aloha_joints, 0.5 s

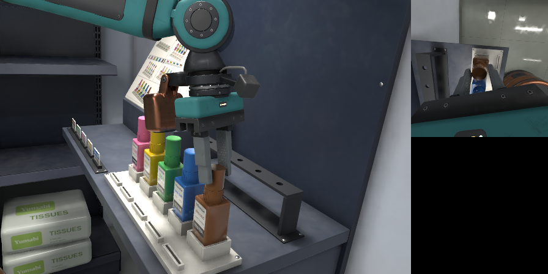R joints 17 10 89 -7 71 -146, 755 -241 955, 13 -16 -98, -77 -64 0, 37. Camera 650 -708 1165, 17 94 -31, 99 -15 9
[0.301, 0.167, 1.561, -0.117, 1.236, -2.540, 0.34]

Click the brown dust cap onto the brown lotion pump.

[0.333, 0.233, 1.485, 0.000, 1.416, -2.601, 0.34]
